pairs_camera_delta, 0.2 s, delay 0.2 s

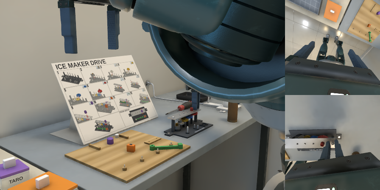R 215 45 1224, 1 98 21, 48 -19 86, 15. L -89 -92 557, 1 98 21, 51 -19 84, 110. Base. Camera 1226, -1 -98 -21

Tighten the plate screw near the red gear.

R: position x=+1 y=+0 z=+0 rotation rx=-0.5 ry=-48.2 rz=-10.4 | L: position x=+0 y=+0 z=+0 | base forward=+0 left=+0 turn_left=+0.0
